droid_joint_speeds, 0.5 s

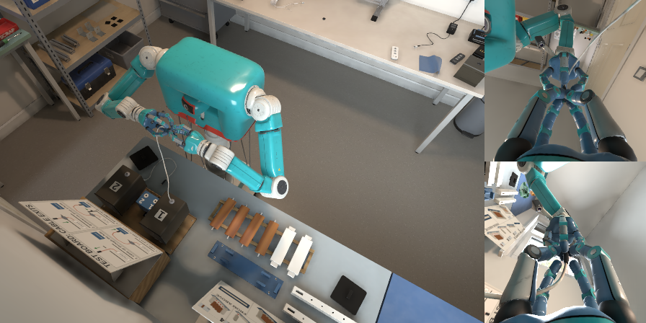R joints 43 35 -32 134 80 -32 7, 320 25 462, 4 99 10, 23 -11 97, 23, tips 0 -18 123, 18 0 123, 0 18 123, -18 0 123. L joints 35 36 -12 134 102 -53 -49, 323 52 463, -1 -100 -1, 51 0 -86, 2, tips 0 5 122, 7 0 123, 0 -11 123, -8 0 123. Torso joints 469. Base. Camera 773 596 1337, -46 -26 -85, -51 86 2

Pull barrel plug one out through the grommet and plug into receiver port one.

[0.00, 0.00, 0.00, 0.00, 0.00, 0.00, 0.00, 0.96, 0.000, 0.019, 0.000, -0.020, 0.000, 0.000, 0.000, -0.019, -0.001, 0.018, 0.000, 0.000, 0.00, 0.00, 0.00, 0.00, 0.00, 0.00, 0.00, 1.00, 0.000, 0.000, 0.000, 0.000, 0.000, 0.000, 0.000, 0.000, 0.000, 0.000, -0.002, 0.000, 0.000, 0.000, 0.000, 0.000]
